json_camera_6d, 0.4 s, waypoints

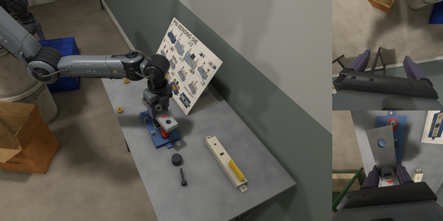R -28 3 852, 0 65 76, 82 -43 37, 48. L -684 -363 1187, 0 65 76, -3 -76 65, 94. Base. Camera 818, -1 -65 -76
{"right": {"position": [-0.028, 0.003, 0.852], "rotation": [-0.569, -0.625, 0.534, 0.822, -0.434, 0.368], "gripper": 0.048}, "left": {"position": [-0.684, -0.363, 1.187], "rotation": [-0.999, 0.028, -0.019, -0.033, -0.761, 0.648], "gripper": 0.094}, "base": [0.000, 0.000, 0.000]}

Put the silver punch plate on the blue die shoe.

{"right": {"position": [-0.031, -0.015, 0.892], "rotation": [-0.441, -0.680, 0.585, 0.897, -0.341, 0.280], "gripper": 0.037}, "left": {"position": [-0.684, -0.363, 1.188], "rotation": [-0.999, 0.028, -0.019, -0.033, -0.761, 0.648], "gripper": 0.094}, "base": [0.000, 0.000, 0.000]}
